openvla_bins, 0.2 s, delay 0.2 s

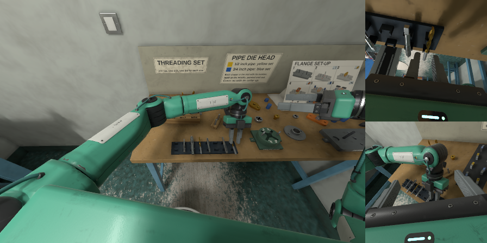R 333 -65 388, -68 -16 71, 72 -34 61, 110. L 248 92 581, 2 96 29, 100 -2 0, 24. Base. Head 9 47. Camera 1412, 0 -68 -73

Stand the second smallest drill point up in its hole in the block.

128 128 128 128 128 128 255 128 130 130 128 128 128 55 128 128 128 128 128
